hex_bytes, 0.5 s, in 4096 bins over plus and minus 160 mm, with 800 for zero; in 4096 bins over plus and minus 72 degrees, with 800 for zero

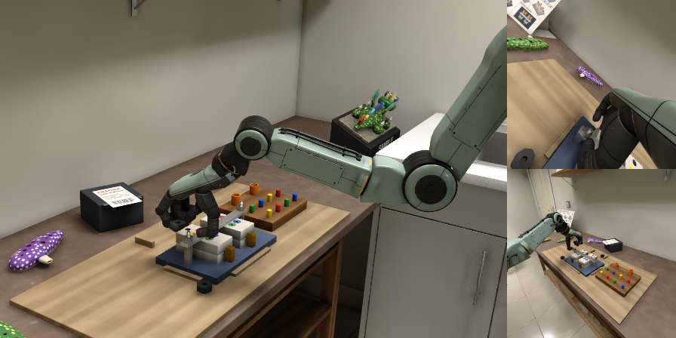R -108 587 1235, -2 100 2, -93 -3 36, 23, tips 22 27 128, 23 86 130, 8 52 89, -14 48 79. Base. Camera 1477, 2 33 94, 100 -5 0

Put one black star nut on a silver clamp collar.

7FF8057A4800800800CE07FF7F682080081B82680080680C800800800800800800
